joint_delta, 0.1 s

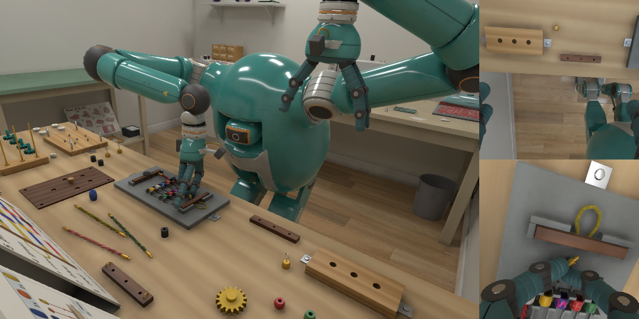R joints 126 39 -85 119 91 -79 88, 383 31 33, 10 4 -99, 94 32 11, 39, tips 0 0 142, 12 103 128, -12 9 145. L joints 162 103 -89 118 -52 115 -35, 340 322 293, 0 0 -100, 0 -100 0, 126, tips 0 75 145, 12 -74 147, -12 -74 147. Torso joints 355. Base. Camera 851 517 434, -73 -54 -42, -60 80 4

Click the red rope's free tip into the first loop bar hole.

R489511510513498506355485t500520484i500499501m500481491 B500500500
